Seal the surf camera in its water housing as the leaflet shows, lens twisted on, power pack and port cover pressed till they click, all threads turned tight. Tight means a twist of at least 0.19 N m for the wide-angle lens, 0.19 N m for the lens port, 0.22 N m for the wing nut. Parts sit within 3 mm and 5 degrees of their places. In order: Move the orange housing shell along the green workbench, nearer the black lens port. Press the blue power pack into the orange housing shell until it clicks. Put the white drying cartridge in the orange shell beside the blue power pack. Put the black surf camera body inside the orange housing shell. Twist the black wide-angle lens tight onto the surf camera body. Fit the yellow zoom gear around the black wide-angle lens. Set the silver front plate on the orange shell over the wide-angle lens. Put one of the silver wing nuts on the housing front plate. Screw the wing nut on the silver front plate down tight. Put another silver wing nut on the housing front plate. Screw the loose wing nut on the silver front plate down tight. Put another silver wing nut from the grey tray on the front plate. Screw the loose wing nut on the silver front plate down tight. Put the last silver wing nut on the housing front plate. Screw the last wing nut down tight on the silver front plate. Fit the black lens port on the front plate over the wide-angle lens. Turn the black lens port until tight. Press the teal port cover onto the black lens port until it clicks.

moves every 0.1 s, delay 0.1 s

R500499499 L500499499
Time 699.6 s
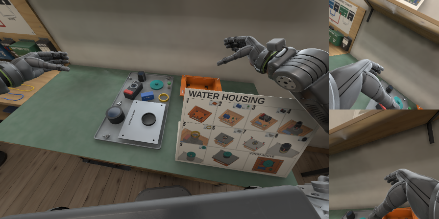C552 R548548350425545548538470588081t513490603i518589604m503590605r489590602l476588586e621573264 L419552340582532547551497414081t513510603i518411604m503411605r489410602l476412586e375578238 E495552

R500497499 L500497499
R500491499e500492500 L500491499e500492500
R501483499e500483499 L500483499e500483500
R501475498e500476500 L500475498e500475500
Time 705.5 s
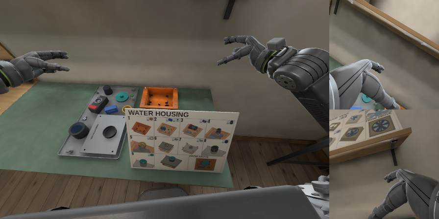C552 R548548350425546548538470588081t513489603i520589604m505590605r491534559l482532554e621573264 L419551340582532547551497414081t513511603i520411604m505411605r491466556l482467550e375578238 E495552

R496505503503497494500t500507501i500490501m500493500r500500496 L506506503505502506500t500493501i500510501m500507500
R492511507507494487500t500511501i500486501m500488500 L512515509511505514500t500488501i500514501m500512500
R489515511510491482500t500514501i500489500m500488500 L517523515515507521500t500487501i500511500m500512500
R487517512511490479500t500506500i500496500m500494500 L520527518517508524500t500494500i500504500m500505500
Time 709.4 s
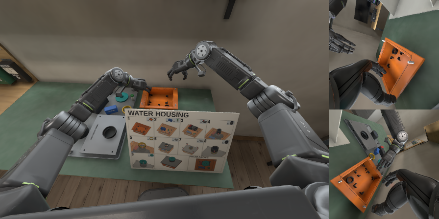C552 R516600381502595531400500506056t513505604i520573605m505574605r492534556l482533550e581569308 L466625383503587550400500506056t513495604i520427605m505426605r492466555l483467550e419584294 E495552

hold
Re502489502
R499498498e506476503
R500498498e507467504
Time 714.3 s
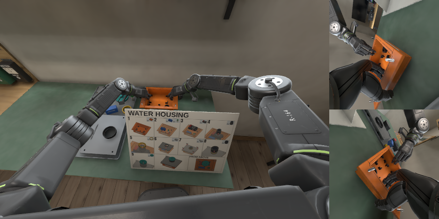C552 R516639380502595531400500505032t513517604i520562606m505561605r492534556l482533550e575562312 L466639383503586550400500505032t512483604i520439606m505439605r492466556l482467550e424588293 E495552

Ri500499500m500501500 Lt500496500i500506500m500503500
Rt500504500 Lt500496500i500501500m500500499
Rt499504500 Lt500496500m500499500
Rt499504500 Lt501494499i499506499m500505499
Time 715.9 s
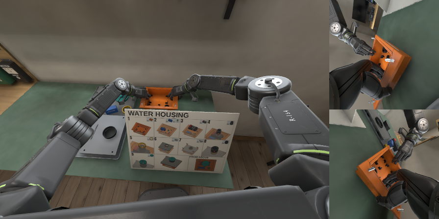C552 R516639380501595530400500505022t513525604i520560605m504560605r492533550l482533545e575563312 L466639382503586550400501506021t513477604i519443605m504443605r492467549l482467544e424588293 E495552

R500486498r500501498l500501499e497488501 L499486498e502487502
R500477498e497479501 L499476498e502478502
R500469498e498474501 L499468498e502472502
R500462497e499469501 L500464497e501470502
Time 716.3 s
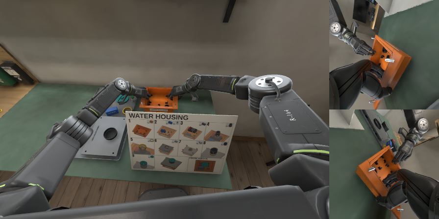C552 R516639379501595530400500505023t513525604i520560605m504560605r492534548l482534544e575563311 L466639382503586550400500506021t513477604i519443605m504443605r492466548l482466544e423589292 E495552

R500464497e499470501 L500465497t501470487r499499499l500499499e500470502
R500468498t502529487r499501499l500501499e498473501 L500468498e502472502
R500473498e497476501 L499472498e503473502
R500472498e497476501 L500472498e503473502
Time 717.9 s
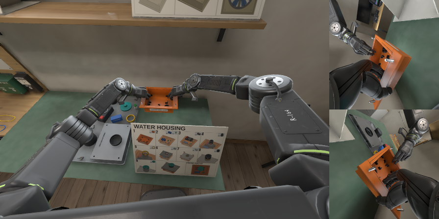C552 R516638380501595531400499505022t513525604i520560605m504560605r491535547l482535543e575562311 L466639382503586550400500506021t512477604i519443605m504443605r491464547l482465543e423588293 E495552

B504526511
B506534514
B507542518
R499497498 B508549521
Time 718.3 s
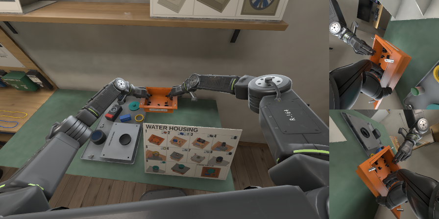C552 R515638380501595530400500505022t513525604i520560605m504560605r491535547l482535543e577562311 L465639382503586550400500506021t512477604i519443605m504443605r491464547l482465543e425588293 E495552

B509554523
B510558525
B510562526
B510565527
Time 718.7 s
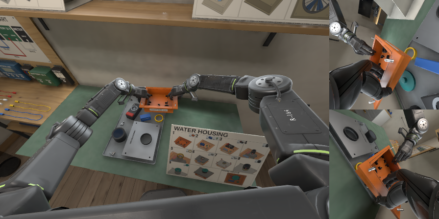C552 R516639380501595530400500505022t513525604i520560605m504560605r491535547l482535543e579562310 L466639382503586550400501506021t512477604i519443605m504443605r491464547l482465543e427588293 E495552

B510566528
B510566529
B510566529
B511564528
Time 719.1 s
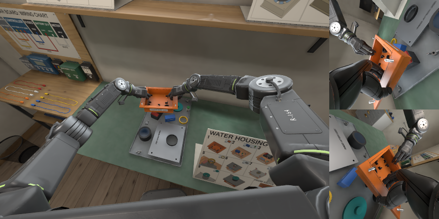C552 R516638379501595530400500505022t513525604i520560605m504560605r491535547l482535543e580562310 L466639382503586550400501506021t512477604i519443605m504443605r491464547l482465543e428588293 E495552

B510561526
L501497498 B509557524
B509552522
B508546519
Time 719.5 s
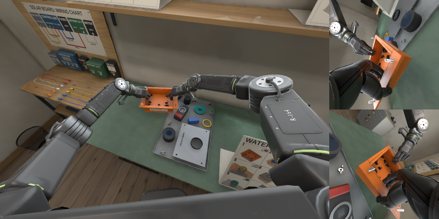C552 R517638379502595530400500505023t513525604i520560605m504560605r491535547l482535543e580562310 L466639382504586550400501506021t512477604i519443605m504443605r491464547l482465543e427588292 E495552

B506539516
B505532514
Lt499470487i499518494 B504524511
B503516507
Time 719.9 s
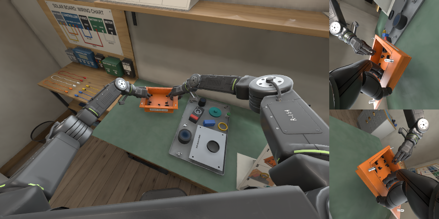C552 R517638379502595530400500505023t513525604i520560605m504560605r491535547l482535543e577562311 L467639382504586550400501506021t512477604i519443605m504443605r491464547l482465543e424588292 E495552

hold
hold
Rt501529486i498482494m501486495r500501499
hold
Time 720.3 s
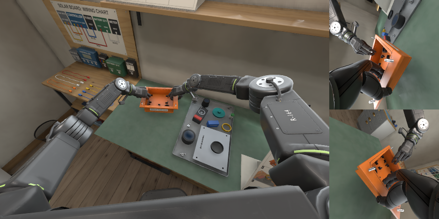C552 R517638380501595530400500505023t513525604i520560605m504560605r491535547l482535543e576562311 L467639382503586550400501506022t512477604i520443605m504443605r491464547l482465543e424588292 E495552

hold
hold
R497504486 L498504486
R498511474 L498511474
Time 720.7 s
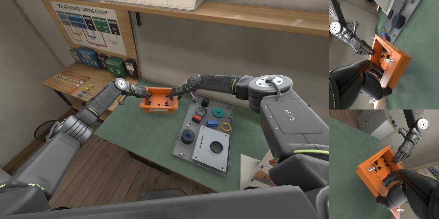C552 R516639379501595530400500506022t513525604i520559605m506560605r491536547l482535543e575562311 L466639382503586550400501505022t512477604i520443605m504443605r491464547l482465543e423588293 E495552

R498517463m499487496 L498518463
R498520460 L498520459
R497523460 L497523460
R497524464e500504500 L497525465
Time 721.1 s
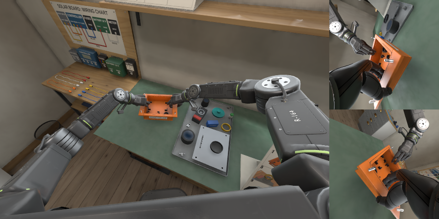C552 R515646368501595531400500506023t513524604i520559605m506560605r491536547l482535543e579561310 L465646370503586551400500505022t512477604i520443605m504443605r491464547l482465543e415594285 E495552

R498525473e497509500 L498526473
R499525482e496516499 L499526482
R500525489e496522497 L500526489
R500523494e494524497 L500524494
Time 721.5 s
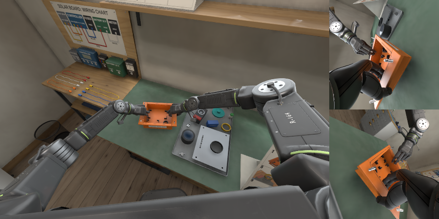C552 R515656359501595531400500506023t513524604i520559605m506560605r491536547l482535543e580564310 L465656362503586550400501505022t512477604i520443605m504443605r491464547l482465543e411599277 E495552

R500517497e494520497 L500517497
R500511498e495515498 L500511498
R500506498e496510499 L500507498
R500504498e497508499 L500505498
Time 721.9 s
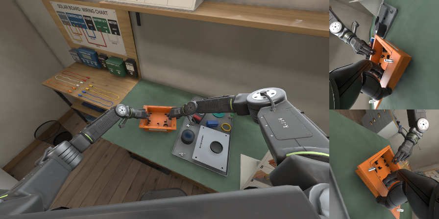C552 R515663359501595530400500506023t513524604i520559605m506560605r491536547l482535543e579571308 L465663361503586550400501505022t512477604i520443605m504443605r491464547l482465543e414602276 E495552

R500502498e498506499 L500502498
Re498503500
hold
hold
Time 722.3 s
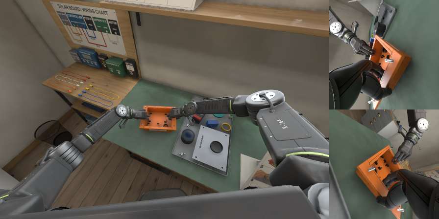C552 R515664359501595531400499506022t513525604i520559605m506559605r491536547l482535543e579573308 L465664361503586550400501505021t511477604i520443605m504443605r491464547l482465543e415603277 E495552

hold
R500498498t503530487 L500498499
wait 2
Lt501470486m500516494
R500499499500500500500t501519494i498489498m499492498 L500499499500500500500t500481493i499511497m500510497
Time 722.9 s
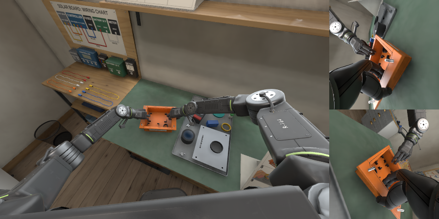C552 R515664359501595531400500506022t513524604i520559605m506559605r491536547l482535543e579573308 L465664361503586550400501505021t512477604i520443605m504443605r491464547l482465543e415603277 E495552

Rt500503499i500498500m500499500 Lt500497500i500502500m500502500
Rt500499500i500501500m500501500 Lt500501500i500499500m500499500
Rt500499500i500501500m500502500 Lt500501500i500498500m500498500
R500500499t500499500i500502500m500502500 L500500499t500501500i500498500m500498500
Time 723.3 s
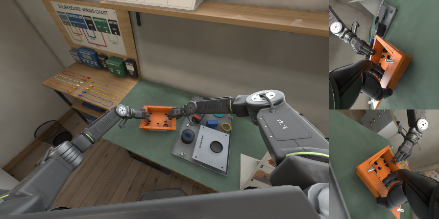C552 R514664359501595531400499506026t513522604i520561605m506561605r491536547l482535543e579573308 L465664362504586550400501505025t512480605i520442606m504442606r491464547l482465543e415603277 E495552

Rt500498500i500502500m500502500 Lt500502500i500498500m500498500
Rt500490500i500508500m500507500r500499502l500500501 Lt500507500i500493500m500493500r500500501l500500501
Rt500485500i500512500m500512500r500499503l500499503 Lt500512500i500489500m500488500r500503503l500501503
Rt500485500i500512500m500512500r500498506 Lt501514500i500487500m501487500r500502505l501502504
Ri500506500m499506500r500500504l501498505 Lt501510500r500501503l501502505
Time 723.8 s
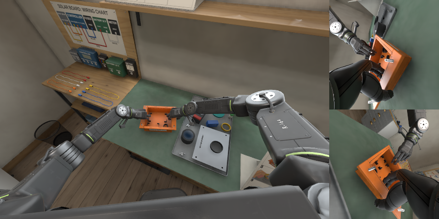C552 R515664359501595530400500506041t513514605i520568606m506568605r491535548l482535544e579573308 L465664361503586550400501505038t512486605i520435606m504435606r491465548l482465544e415603277 E495552

Rr500500503l500500503 Lr500500502l500500502
Rr500500502 Lr500500502l500500501
R500495498l500500501 L500494499l500500501
R500486498r500500502l501499502 L500483499l501501502
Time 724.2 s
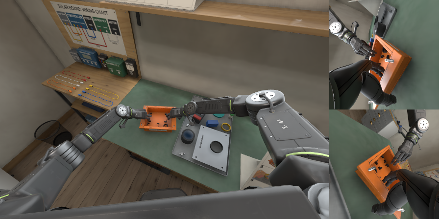C552 R515664359501595530400500506057t513505604i520574606m505574605r491534553l482534548e579573308 L465664362503586550400501505057t513495605i520426606m505426606r492466552l482467547e415603277 E495552

R500476498 L498470498r500500502l500500501
R500468499r500500502 L495460496t500499500l500500502
R500463499 L487456494500499500500r500500502
R500462498 L475457489499498500500
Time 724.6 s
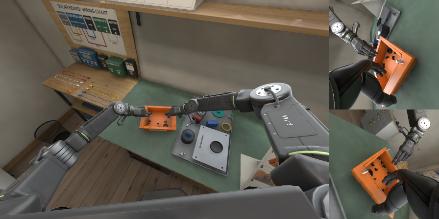C552 R515657359501595531400499506057t513504604i520574606m505574605r492534555l482533550e580566309 L464655361503586550400501505057t513496605i520426606m505426606r492466554l482467549e410600276 E495552

R500465498 L463461485499497500500
R499471498e501476502 L454467482498496500500
R499479499e500482501 L450471480498495499500
Re500491500 L448473480498495499500
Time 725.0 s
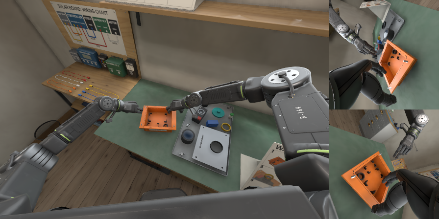C552 R515644359501595531400500506057t513504604i520574606m505574605r492534556l482533550e582554310 L452641357501587550400500502056t513495605i520426606m505426606r492466555l482467550e398594271 E495552

R500496499 L448474479498496500500
L448474479498496500500
L448474480498496500500
L448474480497495500500e476474475
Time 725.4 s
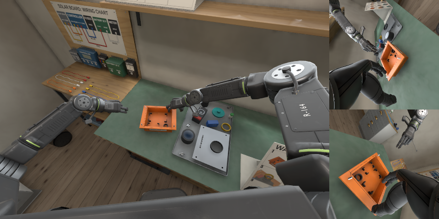C552 R515642359501595531400500506057t513504604i520574606m505574605r492534556l482533550e582552311 L434631349499588548400501496056t513495605i520426606m505426606r492466555l482467550e386586261 E495552

L447473480498495500500e478472475
L447473479498495500500e480471475
L448474479498496500500
R501499498 L449474479498496500500
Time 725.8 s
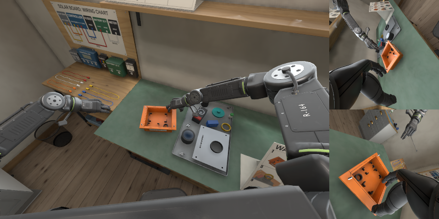C552 R515642359501595530400500506057t513504604i520574606m505574605r492534556l482533550e582552311 L414622342496589545401501490056t513495605i520426606m505426606r492466555l482467550e377576250 E495552

L451475481498496500500
L457477483498496500500
L465481486498496500500
L476487489
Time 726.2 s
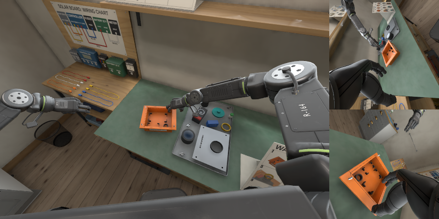C552 R515642359501595531400500506057t513504604i520574606m505574605r492534556l482533550e582552311 L396613335494590543401501485056t513495605i520426606m505426606r492466555l482467550e372567242 E495552

L486492493
L494496496
hold
hold
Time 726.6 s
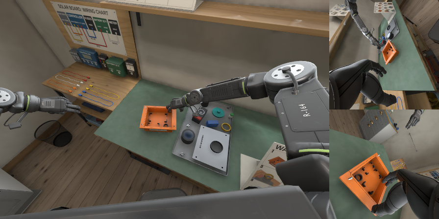C552 R515642359501595531400500506057t513504604i520574606m505574605r492534556l482533550e582552311 L390610333493591542402501483056t513495605i520426606m505426606r492466555l482467550e371563239 E495552

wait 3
R501499499 L502499499
hold
R502499499
L502499499
hold
hold
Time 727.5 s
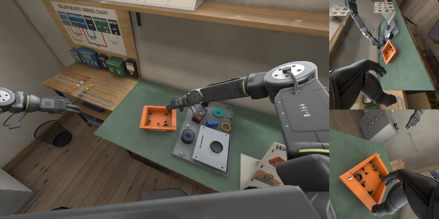C552 R515642359501595531400500506057t513504604i520574606m505574605r492534556l482533550e582552311 L389610333493591542402500483056t513495605i520426606m505426606r492466555l482467550e371563239 E495552

hold
B502503507
B506508520
B511514536
B516520550
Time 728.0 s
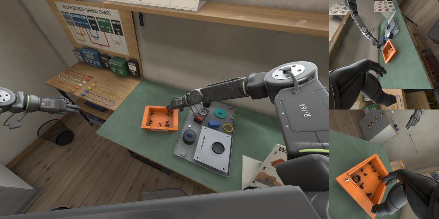C552 R514642359501595531400499506057t513504604i520574606m505574605r492534556l482533550e581552311 L389609333493590542402500483056t513495605i520426606m505426606r492466555l482467550e370563240 E495552

B519524561
B520526566
R499499498 B520527567
B519525564
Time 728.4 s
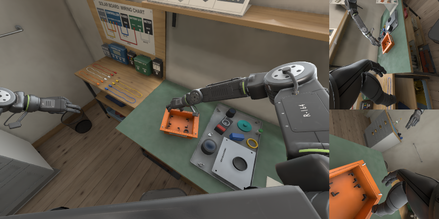C552 R515642359501595530400500506057t513504604i520574606m505574605r492534556l482533550e578552314 L389610333493591542402500483056t513495605i520426606m505426606r492466555l482467550e369563237 E495552

B516522555
B513517543
B509511528
B504504512
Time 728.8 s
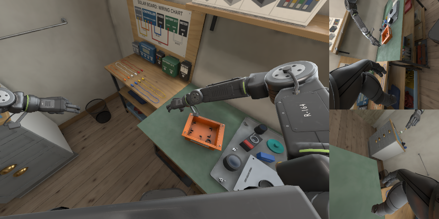C552 R516642359502595530400500506057t513504604i520574606m505574605r492534556l482533550e584551310 L390610332493591542402501483056t513495605i520426606m505426606r492466555l482467550e372563239 E495552

hold
hold
hold
hold
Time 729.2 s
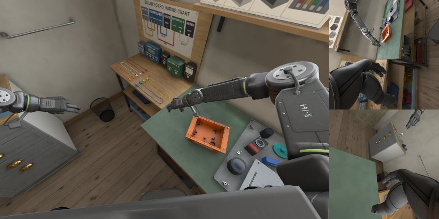C552 R515642359501595531400499506057t513504604i520574606m505574605r492534556l482533550e582552311 L390610333493591542401500483056t513495605i520426606m505426606r492466555l482467550e371563239 E495552

hold
hold
hold
hold
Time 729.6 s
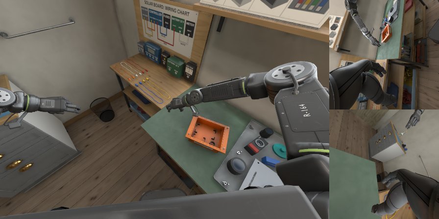C552 R515642359502595530400500506057t513504604i520574606m505574605r492534556l482533550e583552311 L390610333493591542402501483056t513495605i520426606m505426606r492466555l482467550e372563239 E495552

R499501494500499501500t500497500i500503500m500503500
R493503487499498503500t500492500i500508500m500509500
R484507473498495507500t500487499i499511500m500513500
R476510458497492510500
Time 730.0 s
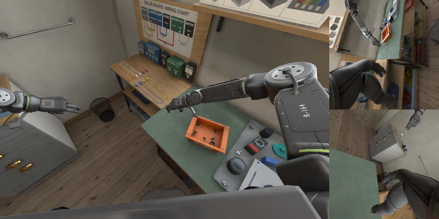C552 R514642358500595530400498505063t513502605i520577606m505577605r492534556l482533550e582552311 L389610333493591542402500483056t513495605i520426606m505426606r492466555l482467550e371563239 E495552

R469509446497490513500i500506499
R464505438497489516500
R462497435497490519500m500501500
R462489434498490521500
